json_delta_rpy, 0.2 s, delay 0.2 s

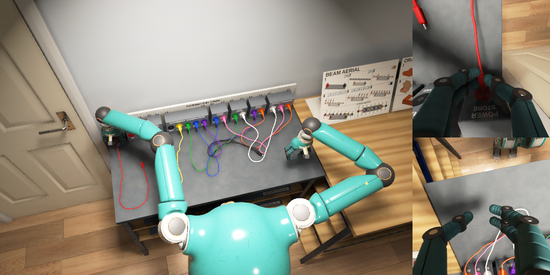R 382 -327 144, -1 1 -100, 0 100 1, 27, tips 0 -22 145, 12 22 147, -12 22 147. L 574 499 70, 1 0 -100, 3 100 0, 4, tips 0 12 145, 12 -9 146, -12 -10 147. Base. Camera -244 175 1384, 52 -8 -85, -11 -99 2

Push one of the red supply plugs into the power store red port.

{"right": {"grip": 0.22}, "left": {"position": {"x": 3.9, "y": 0.3, "z": 0.1}, "grip": 0.00, "thumb": {"thumb_x": 0.0, "thumb_y": -1.7, "thumb_z": -1.7}, "index": {"index_x": 0.0, "index_y": 1.7, "index_z": -0.9}, "middle": {"middle_x": 0.0, "middle_y": 1.8, "middle_z": -0.9}}}
